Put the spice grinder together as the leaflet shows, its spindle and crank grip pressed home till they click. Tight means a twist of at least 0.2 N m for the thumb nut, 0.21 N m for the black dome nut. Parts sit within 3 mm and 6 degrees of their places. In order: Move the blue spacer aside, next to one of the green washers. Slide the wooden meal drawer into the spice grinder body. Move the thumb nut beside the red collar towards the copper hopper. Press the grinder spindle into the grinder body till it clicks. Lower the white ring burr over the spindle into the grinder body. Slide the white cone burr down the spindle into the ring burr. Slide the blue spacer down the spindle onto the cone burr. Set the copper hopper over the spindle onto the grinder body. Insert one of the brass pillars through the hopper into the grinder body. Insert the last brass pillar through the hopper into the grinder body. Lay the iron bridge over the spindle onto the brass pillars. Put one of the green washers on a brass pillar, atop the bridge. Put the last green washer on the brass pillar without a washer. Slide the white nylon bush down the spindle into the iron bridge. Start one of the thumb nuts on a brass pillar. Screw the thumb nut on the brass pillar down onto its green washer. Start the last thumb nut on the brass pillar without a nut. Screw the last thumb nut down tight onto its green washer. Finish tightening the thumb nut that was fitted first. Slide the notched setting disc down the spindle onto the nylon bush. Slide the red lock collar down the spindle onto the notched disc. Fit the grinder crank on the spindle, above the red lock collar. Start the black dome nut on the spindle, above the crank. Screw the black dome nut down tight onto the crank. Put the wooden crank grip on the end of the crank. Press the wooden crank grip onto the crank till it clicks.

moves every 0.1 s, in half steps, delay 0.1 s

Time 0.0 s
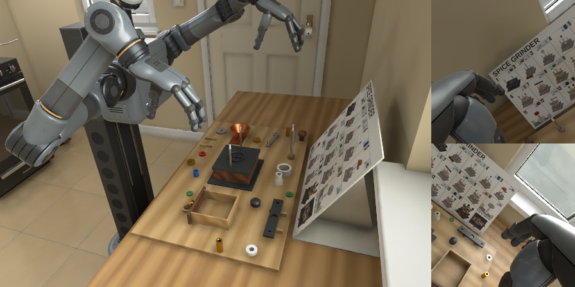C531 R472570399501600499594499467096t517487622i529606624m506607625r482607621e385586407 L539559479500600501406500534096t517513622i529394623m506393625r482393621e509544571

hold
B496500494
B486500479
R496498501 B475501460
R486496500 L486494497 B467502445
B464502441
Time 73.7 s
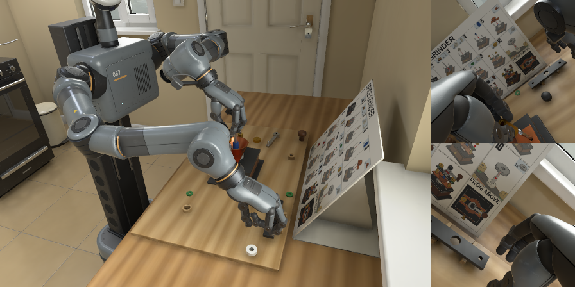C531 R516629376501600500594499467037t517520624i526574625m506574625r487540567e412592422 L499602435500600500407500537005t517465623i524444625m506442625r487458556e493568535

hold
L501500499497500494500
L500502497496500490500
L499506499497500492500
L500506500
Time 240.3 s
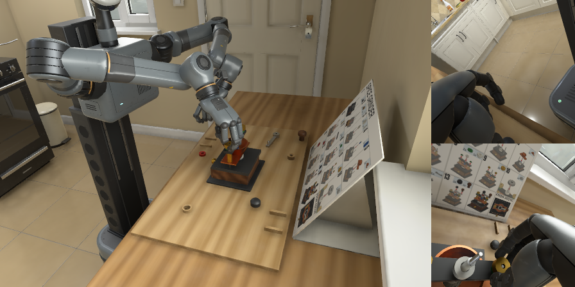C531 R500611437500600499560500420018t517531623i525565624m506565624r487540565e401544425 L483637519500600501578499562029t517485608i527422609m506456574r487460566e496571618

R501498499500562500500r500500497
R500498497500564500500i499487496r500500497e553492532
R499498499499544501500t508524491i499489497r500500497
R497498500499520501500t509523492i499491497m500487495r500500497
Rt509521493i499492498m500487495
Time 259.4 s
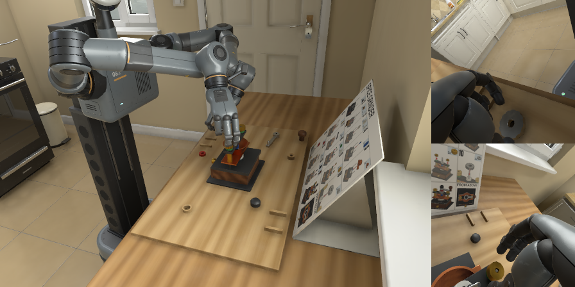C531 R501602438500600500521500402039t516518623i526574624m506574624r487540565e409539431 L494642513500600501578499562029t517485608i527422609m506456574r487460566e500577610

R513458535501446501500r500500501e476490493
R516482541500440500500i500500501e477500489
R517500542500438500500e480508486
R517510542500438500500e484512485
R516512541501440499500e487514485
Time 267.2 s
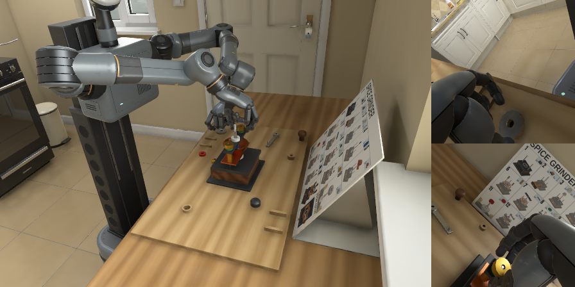C531 R510610461500600499598500480027t516525624i526570625m506568625r487540566e405548425 L494642513500600501578499562029t517485608i527422609m506456574r487460566e500577611

R499500499t500504500i500495500
Rt500499500i500495500m500499499
Rt500501500i500499500m500497499
Rt501515496i500494498m500491497r500500498
Rt503528490i499488496m500485494r500500497
R500500500500506500500t504535484i499483493m500481491r500500497
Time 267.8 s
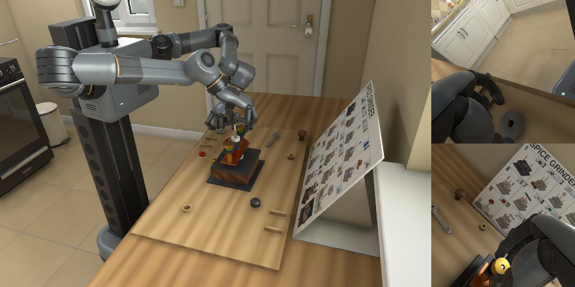C531 R510610460500600500598500480019t517529624i525565625m506565625r487540566e405548424 L494642513500600501578499562029t517485608i527422609m506456574r487460566e500577611

R500500500500538500500t505534485i499483494r500500497
R501500501499574501500m500481491r500500497e541482529
R503500500499592501500m500480491r500500497 L500500500
R500500497499588499500t509534485r500500497
R497500494499556499500
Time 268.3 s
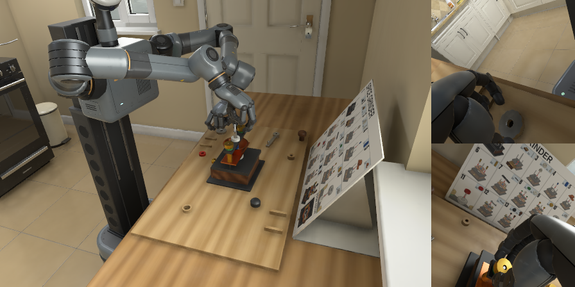C531 R511610461500600500575500434016t513531623i525561624m506566625r487540561e415545432 L494642513500600501578499562029t517485608i527422609m506456574r487460566e500577611

R496498496500522500500t511534485i499487495m500478490r500501497
hold
hold
R497500497500492500500t509527490i499489496m500484493r500501499e494492500
R497500497500478500500t503509498i500496499m500494498r500500501e484496490
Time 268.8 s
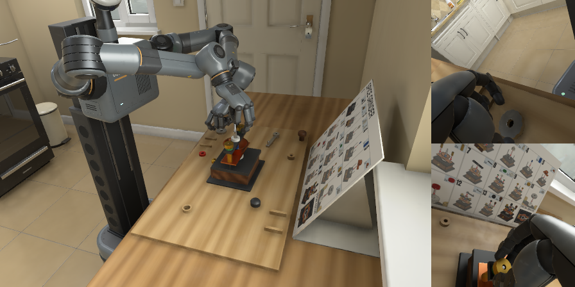C531 R511610461500600500563499423017t513531623i525563624m506565625r487541558e417545433 L494642513500600501578499562029t517485608i527422609m506456574r487460566e500577611

R496500496501444501500t499500500i500501500m500501500
R496500496501416501500t499499500m500502500
R494500497500436500500t498499500i500501500m500502500
R497500500500472497500t499499499i500501500m500503500
Rt500494500i500503500m500505500r500499501
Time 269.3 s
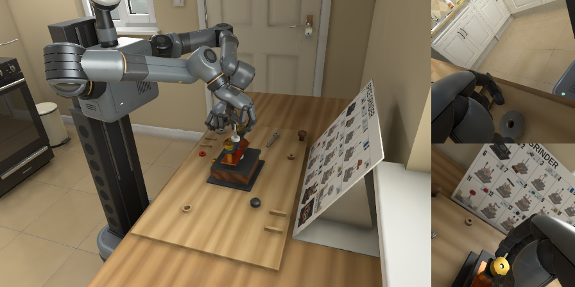C531 R510610460500600499591499459022t512528624i525567625m506567625r487541559e408547426 L494642512500600501578499562029t517485608i527422609m506456574r487460566e500577610

R501500504t502495500i500504500m500502500r500499504
Rt503497501i500505500r500499506
Rt504507500i499494500m500493499r500500507
Rt503507500i499488500m500488499
Rt502506500m500494500
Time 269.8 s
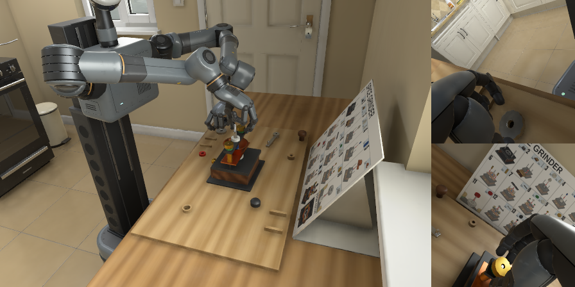C531 R510610460501600499592499461023t516527624i525568625m506567625r487540566e408548426 L494642513500600501578499562029t517485608i527422609m506456574r487460566e500577610

Rt501505499i500498499m500498499
Rt502520494i500493497m500493496r500500498
R497500500t504532487i499487494m500487493r500500497e499492504
R499500499500512500500t505535485i499483494m500484492r500500497
R501498501500538500500t505535485i499482493m500483492r500500497
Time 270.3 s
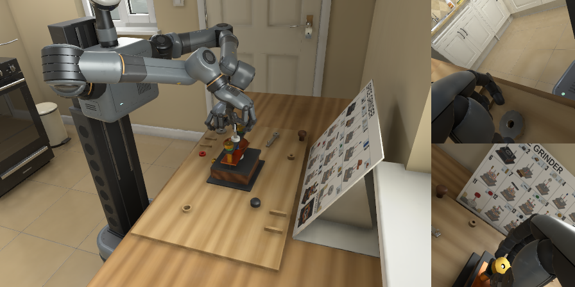C531 R510611460501600499592499460018t516530623i525565625m506564624r487540565e408547427 L494642513500600501578499562029t517485608i527422609m506456574r487460566e500577611

R501498501500558500500t505534485i498481493r500500497
R501498501500566500500r500500497
R501498501500554500500i499483494r500500497e540488531
R500498500499528501500
Rt512534485i499485495m500482492r500501497
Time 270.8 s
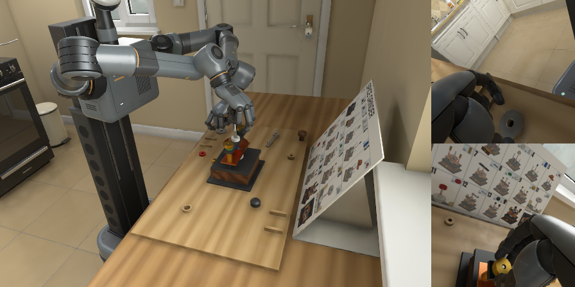C531 R511611461501600500564500423016t510531623i525563624m506565624r487540560e417544433 L494642513500600501578499562029t517485608i527422609m506456574r487460566e500577611

hold
Rt514533486
Rt508519494i499492497m500490496 L497504500
Rt500502500i500499500m500499500r500500501 L497516500501500501500
R499498499500502500500t498499500i500501500m500501500 L499522501
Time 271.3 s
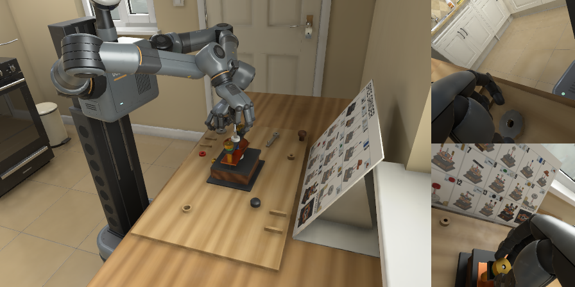C531 R511611461500600499563499423017t511530623i525563624m506565624r487541558e417544433 L494643513500600501578499562029t517485608i527422609m506456574r487460566e501578610

Rt499499500i500501500m500501500 L499522501
R497500500t500499499i500502499m500502499 L499516501
R497498500t500499500i500502500m500502500
Rt502491500i501508500m500507500r500499503
R500498500t505490500i501512500m500508500r500499505
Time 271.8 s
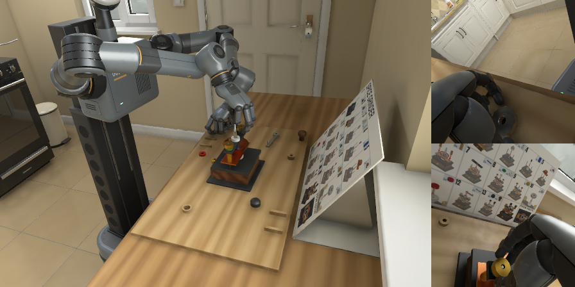C531 R510610460500600499563499422024t510527623i525567624m506568624r487541559e417544433 L494647513499600502578499562029t517485608i527422609m506456574r487460566e501579610

R500488500t505493500i501509500m500505500r500499506
R500466500t504498500i500502500
R500442492500496500500r500500503
R501420479500488500500t502500500
R501424453500476500500
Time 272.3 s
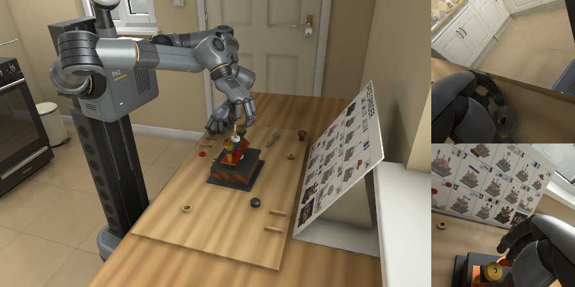C531 R510601459500600499564499423039t516519623i526575624m506574624r487540566e414541433 L494647513499600502578500562029t517485608i527422609m506456574r487460566e501579610

R499454424500462500500e440500466
R499490401500452500500e436518459
R499518395501448501500e440532458
R499536398503448500500e452536464
R499542401501450499500
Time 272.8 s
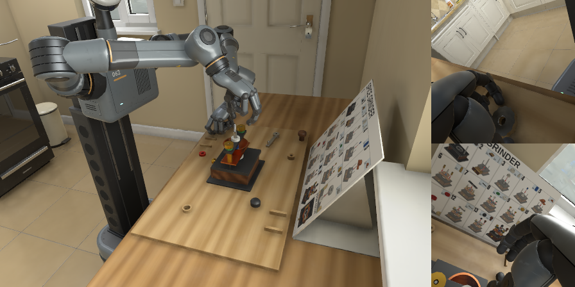C531 R510594440500600499587500450039t517519623i526575624m506574624r487540566e401544425 L493647513499600502578499562029t517485608i527422609m506456574r487460566e501579610

R498544402500450500500 L500502500
R498544402500450500500
R499546404499452499500
R501548405499452499500
R501560422500460500500
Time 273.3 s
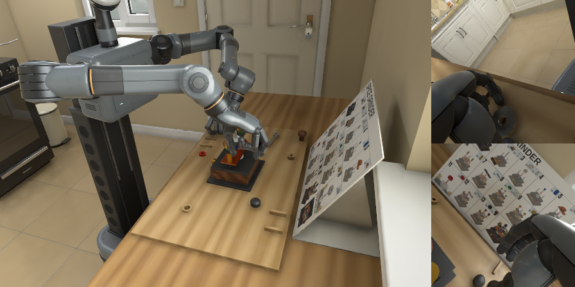C531 R510607411500600499600500498039t517519623i526575624m506574624r487540566e398558418 L493647513499600502578499562029t517485608i527422609m506456574r487460566e501579610

R500582452500474500500
R500588477499486499500e514534497
R499574493e506524497 Li500499501
R499550499
R499524501
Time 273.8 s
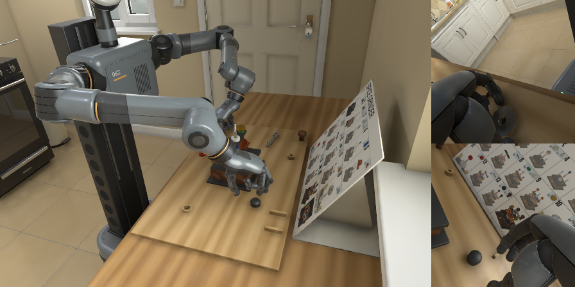C531 R510625401501600500599499515039t517519623i526575624m506574624r487540566e401566418 L494647513499600502578499562029t517485608i527422609m506456574r487460566e501579610

R500506500
hold
hold
Lt500495500i500505500
hold
Li500505500
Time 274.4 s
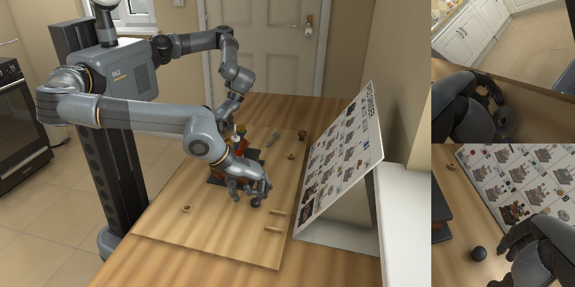C531 R510629401501600499599499515039t517519623i526575624m506574624r487540566e401567417 L493647513499600502578500562026t517483608i527424609m506456574r487460566e501579610

Lt500497500i500505500
Lt500497500i500505500
Lt500501500i500501500
Lt500498499i500503499m500500499r500500499
Lt501494498i500506497m500500497r500500497
Lt501492498i500507497
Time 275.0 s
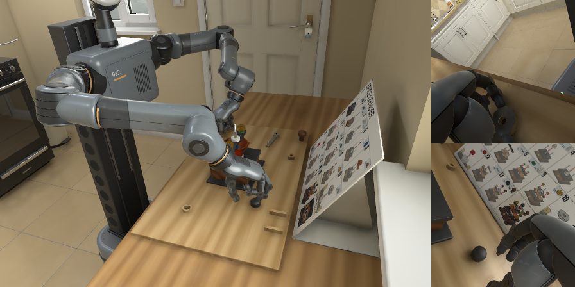C531 R510629401501600499599499515039t517519623i526575624m506574624r487540566e401567417 L493647513499600502578499562022t517481608i526428609m506456574r487460566e501579610

L500498500t501492498i500509497m500500497r500500497
Lt501492498m500500497r500500497
Li499508498m500500497r500500497
L500496500m500500497r500500497
L500490500m500500497r500500497
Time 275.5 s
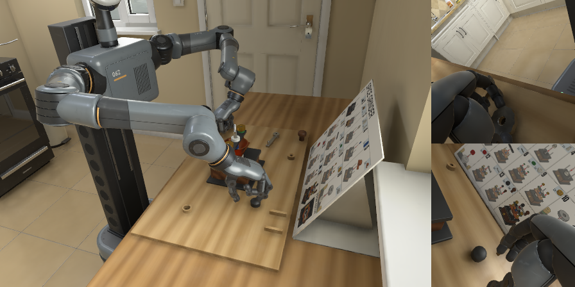C531 R510629401501600499599499515039t517519623i526575624m506574624r487540566e401567417 L494647513499600502578499562020t517479607i526429608m506456569r487460561e501579610

L499478499
L500462497m500500497r500499498
L501446484
L507432462e513480470
L511428438m500499498r500499499e522482443
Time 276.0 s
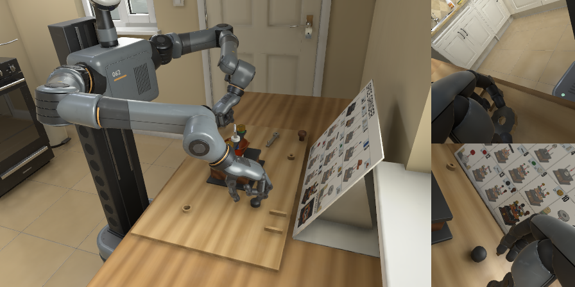C531 R510629401501600499599499515039t517519623i526575624m506574624r487540566e401567417 L494637511500600502578499562019t517479608i526429609m506456565r487459558e502576607

L512436419
L514444412
L515446411
L515446411
L514446412
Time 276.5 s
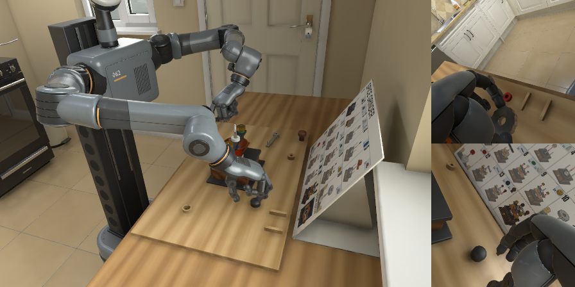C531 R510629401501600499599500515039t517519623i526575624m506574624r487540566e401568417 L498621489499600502578499562020t517479608i526429609m506455563r487458557e508574585

L514448412e501480408
L515448411
L515446411
L514446412
L514448412497500500500
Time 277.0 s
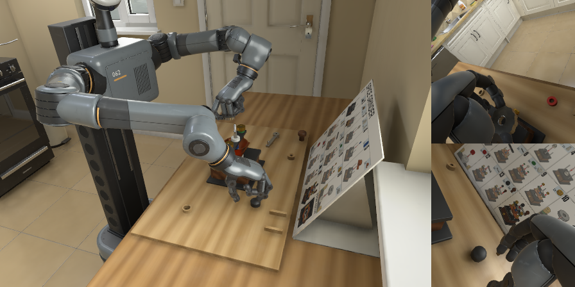C531 R510629401501600499599500515039t517519623i526575624m506574624r487540566e401567417 L502607465499600502578499562020t517479608i526429609m506455563r487458557e505569559

L515450411
L512470425
L505506455
L504526482
L506518497
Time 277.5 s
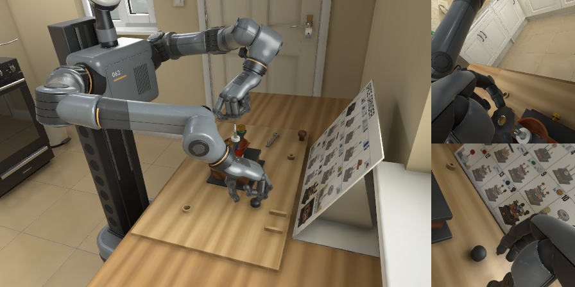C531 R510629401501600499599499515039t517519623i526575624m506574624r487540566e401567417 L504601446499600502579500562020t517479608i526429609m506455563r487458557e496567539

hold
hold
hold
hold
L500502503503500497500e499492501
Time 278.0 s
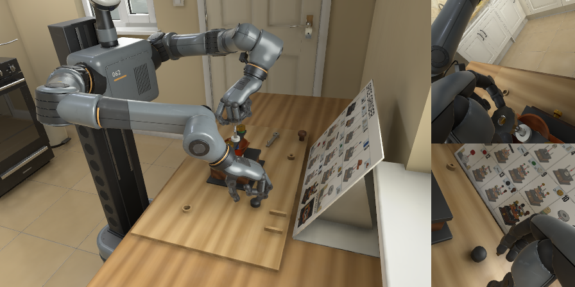C531 R510629401501600499599499515039t517519623i526575624m506574624r487540566e401567417 L505602446499600501578500562020t517479608i526429609m506455563r487458557e496568540

L500510506506500497500e499496499
L499526504e503508503
L499544501e506518508
L501538501
L501524501
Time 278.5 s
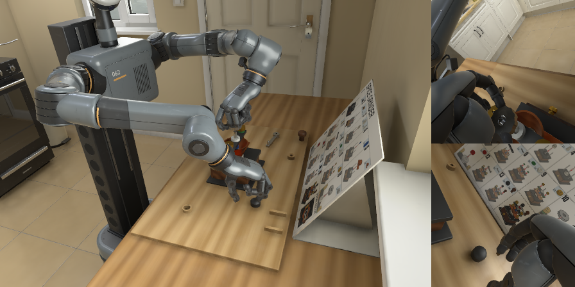C531 R510629401501600499599499515039t517519623i526575624m506574624r487540566e401567417 L505609447501600504578497562020t517479608i526429609m506455563r487458557e497570540

L500518500
L497520500
L499518501
L501514501
hold
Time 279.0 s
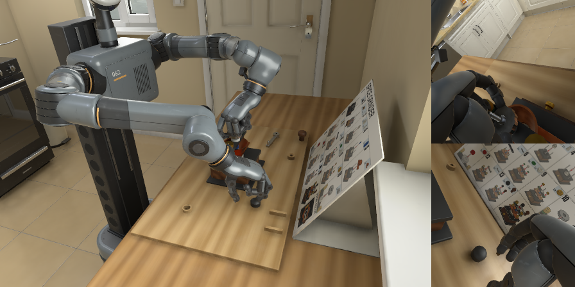C531 R510629401501600499599499515039t517519623i526575624m506574624r487540566e401567417 L505614447501600504578497562020t517479608i526429609m506455563r487458557e498572541

hold
hold
hold
Lt502494499i500507498
L500498500t501498500i500502500
Lt500501500i500499500
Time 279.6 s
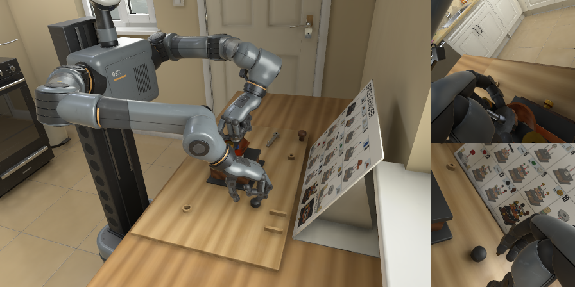C531 R510629401501600499599499515039t517519623i526575624m506574624r487540566e401567417 L505615447501600504578497562020t517479608i526429609m506455563r487458557e498572541

L500494500i500499500
L500476500t499502500i500498500
L499454501t500503500i500498500
L490432507t500505500i500494500m500501504r500501503
L480426517500502500500m500500506r500502506e504464516
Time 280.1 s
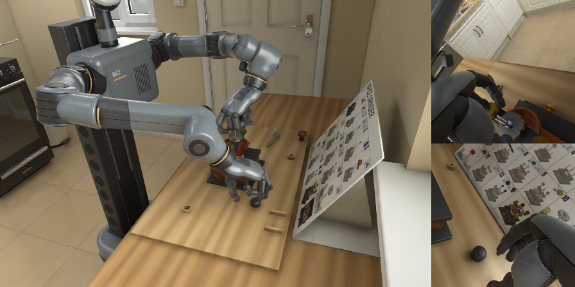C531 R510629401501600499599499515039t517519623i526575624m506574624r487540566e401567417 L504606447501600504578497562026t517483608i527425609m506455564r487458557e497568541

L462468536499508501500m500500506r500502506e522484547
L448522553499510501500m500500506r500500506
L441556563499510501500m500500505r500500504
L441562563499510501500m500501504r500500503
L438562560499512501500m500500503e522528563
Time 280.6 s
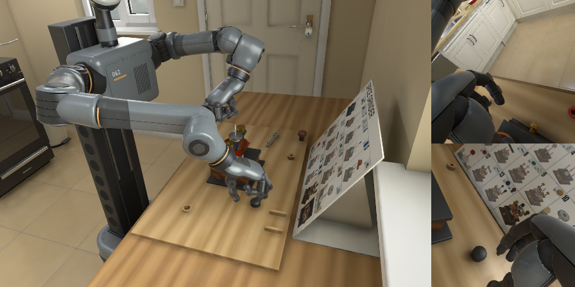C531 R511629401501600499599500515039t517519623i526575624m506574624r487540566e401567417 L491610461501600502583498556029t517485608i527422609m506456573r487460566e505571558

L438562557499512501500e516526558
L441566554499510501500m500500501e512526551
L449572551499508501500e509528545
L466584534499506501500e506534531
L485590516e502538516
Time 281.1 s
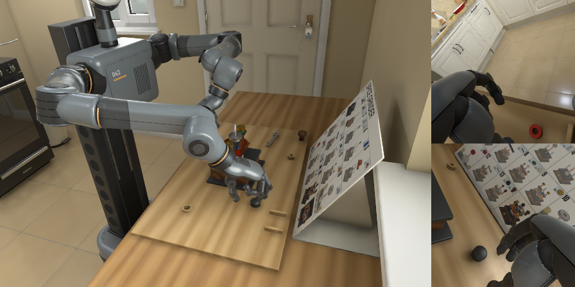C531 R510629401501600499599500515039t517519623i526575624m506574624r487540566e401567417 L478626473501600500587499549029t517485608i527422609m506456575r487460566e507576569

L494580506e499536499
L499558501e499526499
L500532500e499516496
Le500504500
hold
